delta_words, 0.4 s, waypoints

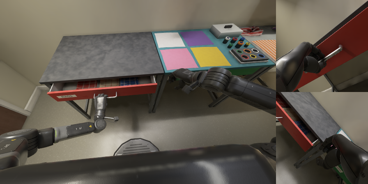R 199 458 351, -8 99 15, -45 -17 87, 30, tips 15 24 124, 21 69 125, 4 69 125, -12 69 122, -27 71 110. L -235 658 382, -8 64 76, 5 77 -64, 0, tips 16 -41 123, 23 -51 124, 4 -48 124, -12 -53 121, -28 -56 109. Base. Head -5 56. Camera 1411, 0 84 55, 100 0 0

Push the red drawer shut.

R right 0 open 1t500500500i500500500m500500500r499499499l500500500 L left 3 up 1 away 42 tipright 1 open 1t504467482i497513494m501503498r501501499l501506498 B500500500 E501500
